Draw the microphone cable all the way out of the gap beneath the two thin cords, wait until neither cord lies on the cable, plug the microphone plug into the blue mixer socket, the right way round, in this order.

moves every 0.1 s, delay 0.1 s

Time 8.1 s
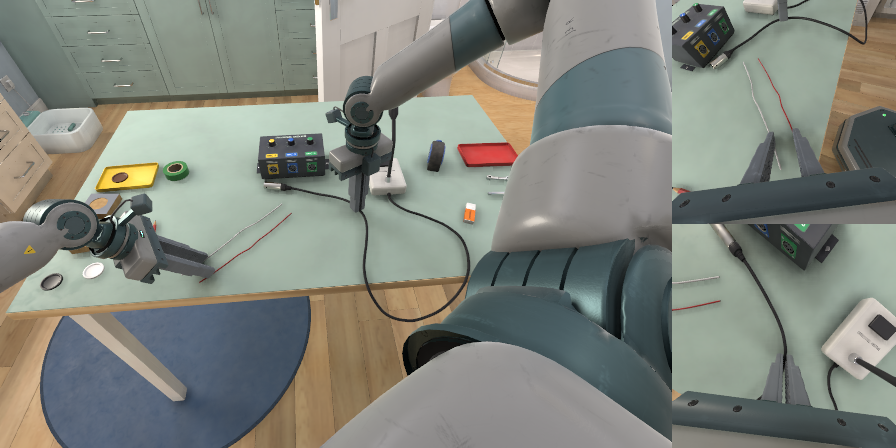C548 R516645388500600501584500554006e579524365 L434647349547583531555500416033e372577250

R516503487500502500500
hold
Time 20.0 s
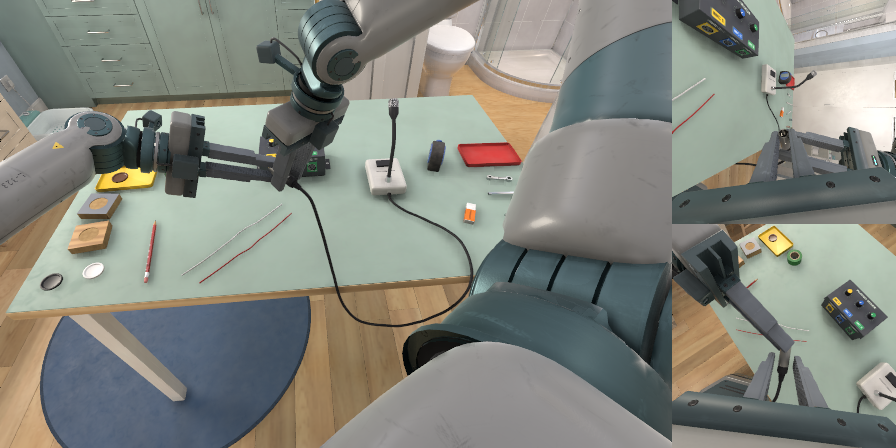C548 R479602364469593521563504577034e578505358 L475599368588541523536409523018e390569270

R500499499511502492497 L499499499489497510500
R500499499507501496500
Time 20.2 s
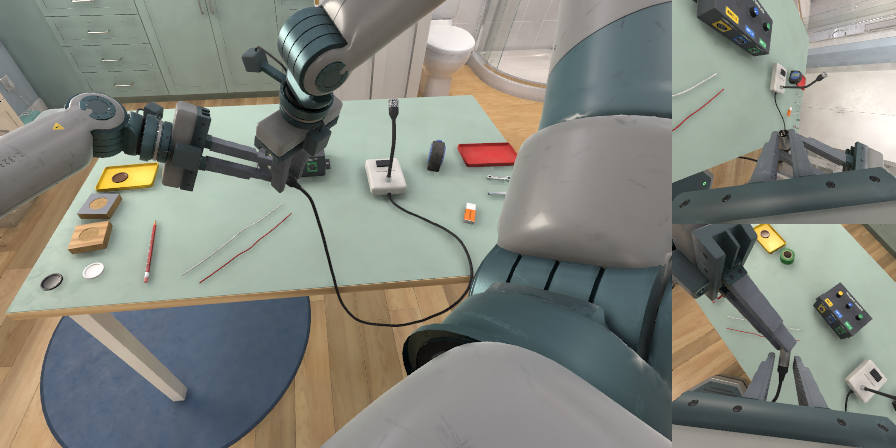C548 R479602364476593529565493576034e569498358 L474599368585549521541414531018e391561272

L501498498497499503500
L501498498499500501500
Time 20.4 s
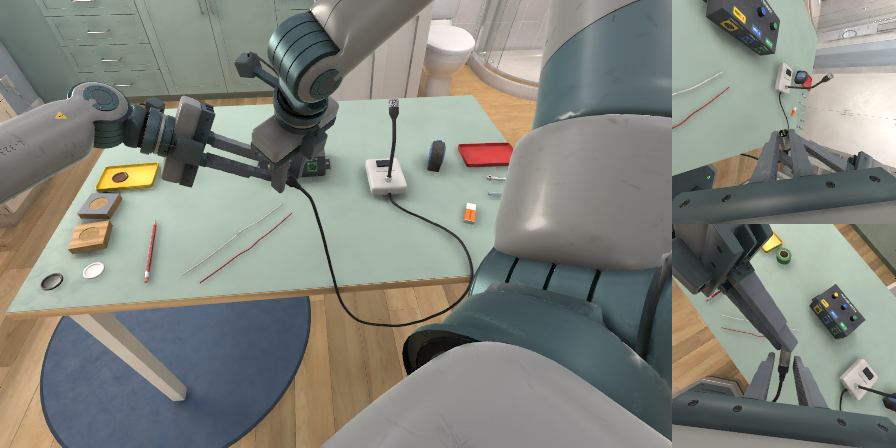C548 R479602364478592533565488575034e565496357 L475599368583553520544417535018e393557273

hold
L500499498
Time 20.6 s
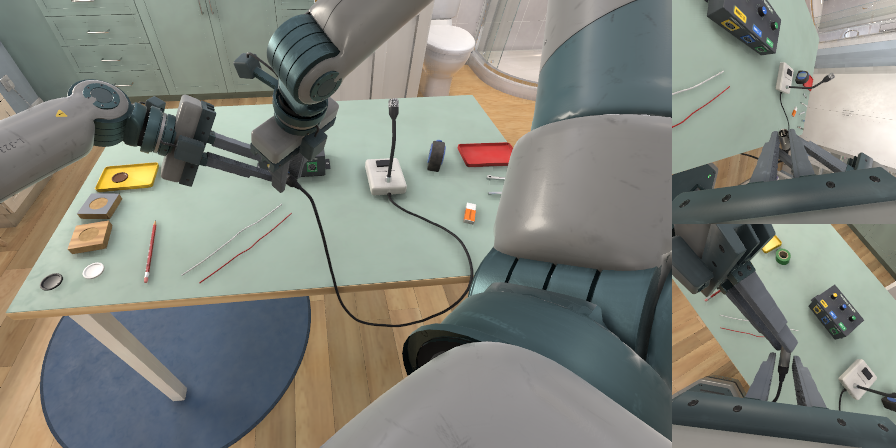C548 R479602364478592533565488575031e564495357 L475599368582553520545418535018e392556273

R500499498500500500496
hold
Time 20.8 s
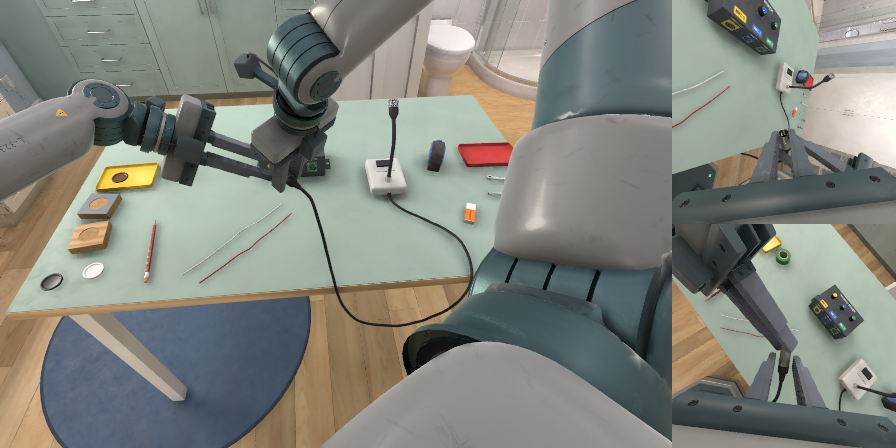C548 R479602364478592533565488575026e564495357 L475599368582553520545418535018e393556273

R500499499500500500473
hold
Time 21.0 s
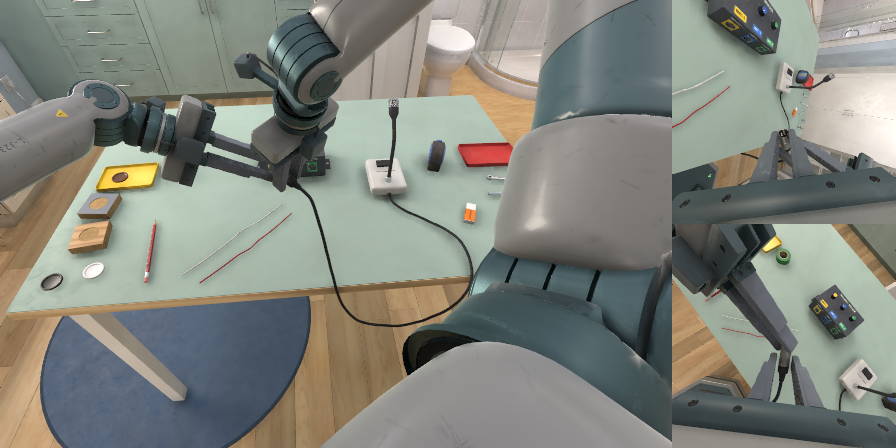C548 R479602364478592533565488575018e564495357 L475599368582553520545418535018e393556273

hold
hold
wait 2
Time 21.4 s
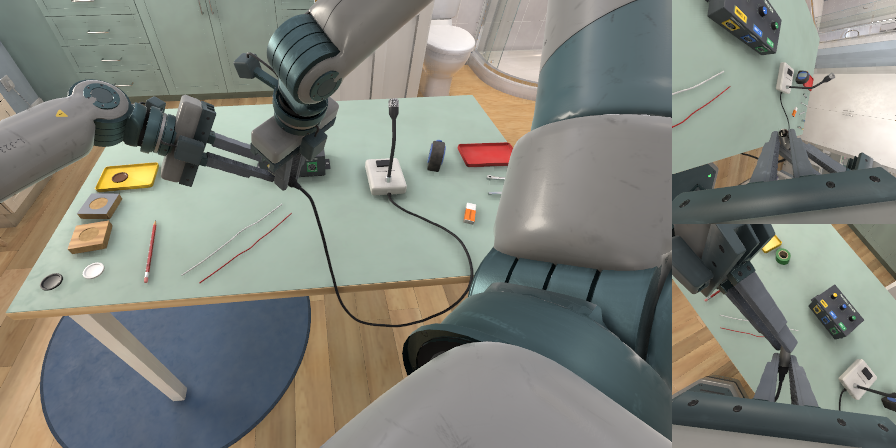C548 R479602364478592533565488575018e564495357 L475599368582553520545418535018e393556273

L500498498500500500512
hold
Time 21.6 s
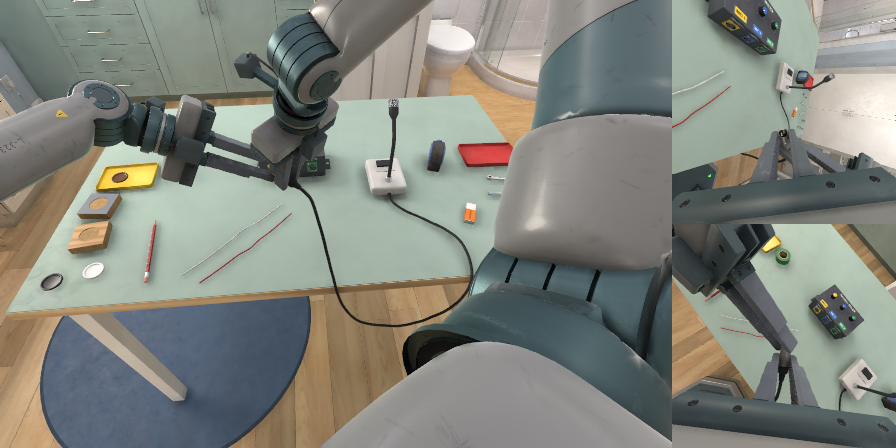C548 R479602364478592533565488575018e564495357 L475599368582553520545418535022e393556273

hold
hold
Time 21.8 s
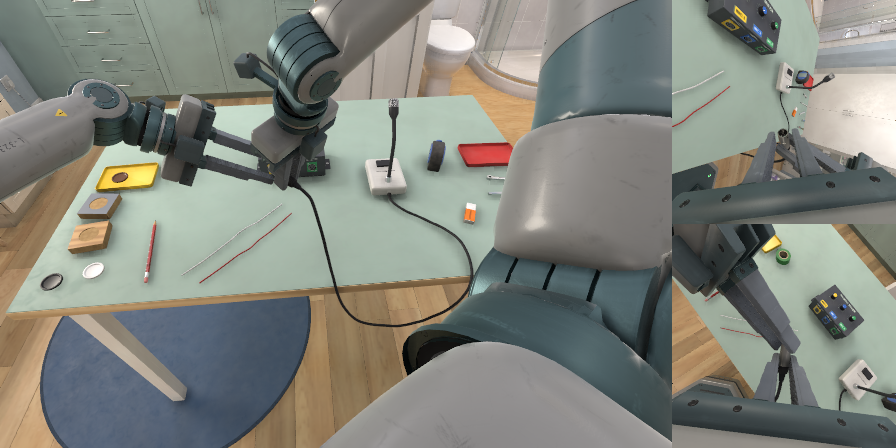C548 R479602364478592533565488575018e564495357 L475599368582553520545418535030e393556273

L494496497
L484489494
R500501501500502500500 L471480488
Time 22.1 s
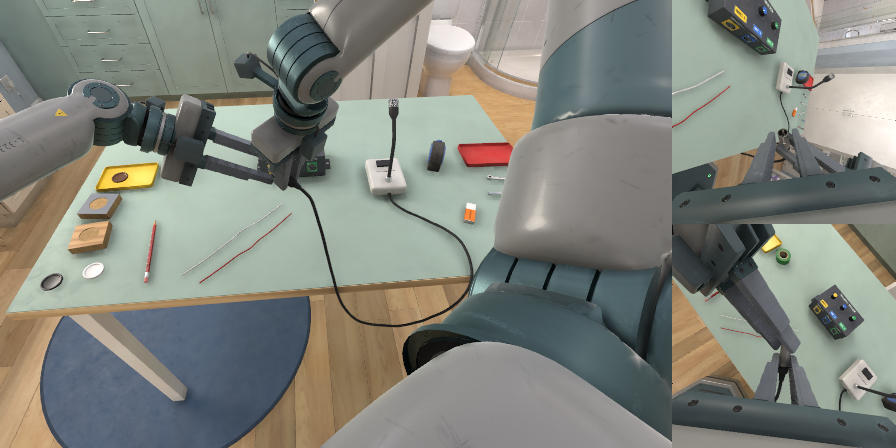C548 R479602364478592533565488575018e564495357 L474599368582553520545418535030e392556273

R500506505499504500500 L458472481
R499514513498509500500 L452468472
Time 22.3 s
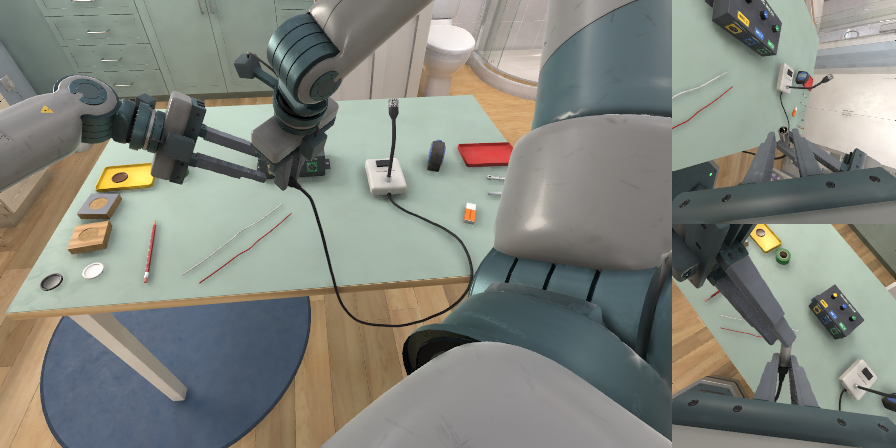C548 R479602364478592533565488575018e564495357 L470596366582553520545418535030e390555271

R498525523496515501500 L451468465
R497533531495520501500 L458473464
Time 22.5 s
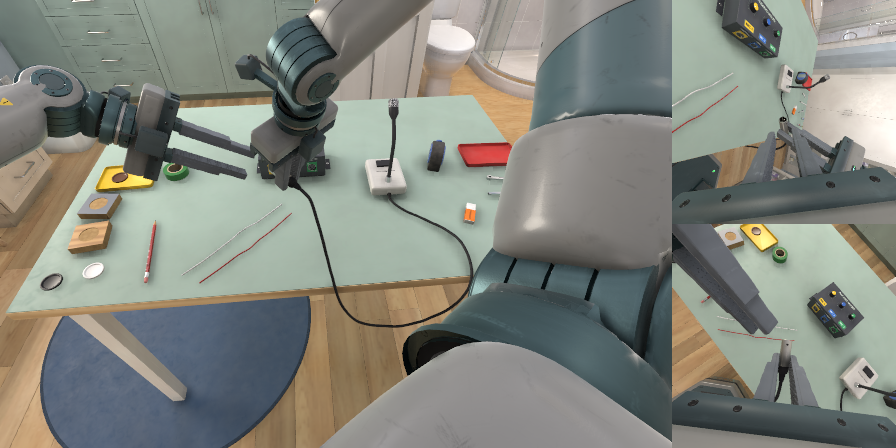C548 R479604366480592533568489572018e563496358 L462591363582553520545418535030e384552266

R497538536495522501500 L469480470
R497539538495523501500e476527518 L481487479
